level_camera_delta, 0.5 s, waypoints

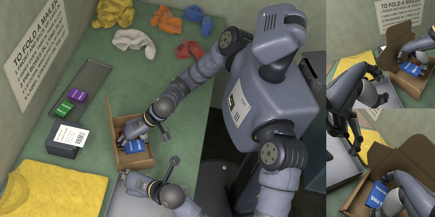R -22 1157 684, 0 100 0, -97 0 -25, 67, tips 15 5 125, 24 87 126, 6 87 125, -10 42 56, -22 41 51. L -3 1126 541, -3 88 48, 97 14 -21, 35, tips 15 -22 124, 24 -72 125, 7 -72 126, -10 -40 66, -21 -40 59. Base. Camera 1246, 6 80 60, 100 -7 0

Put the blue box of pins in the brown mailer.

R501563484499500500485t500512500i500493500m500493499r500500500l500500500 L500500500500500500501t500500500i499500501m499500501r500500500l500500500 B500500500
